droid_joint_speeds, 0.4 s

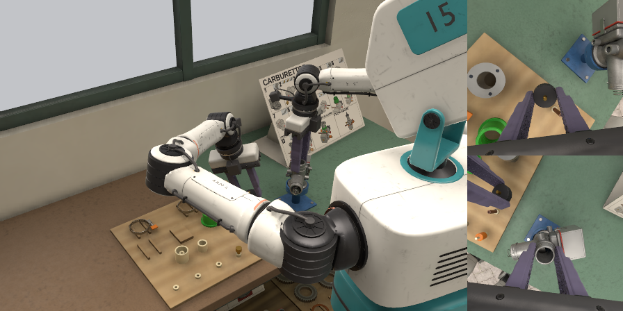R joints 103 6 -105 63 -73 84 -163, 546 -24 141, 1 0 -100, 60 -80 0, 34. L joints 93 33 -105 77 -69 65 11, 552 121 69, 1 -33 -94, -46 -84 29, 41. Torso joints 389. Base. Camera -437 557 914, 78 -30 -55, -36 -93 1

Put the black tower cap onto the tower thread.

[0.00, 0.00, 0.01, -0.01, 0.01, 0.00, -0.05, 1.00, -0.48, 0.55, 0.41, 0.27, 0.57, -0.55, -0.57, 0.76, -0.003, 0.000, 0.000, 0.000]
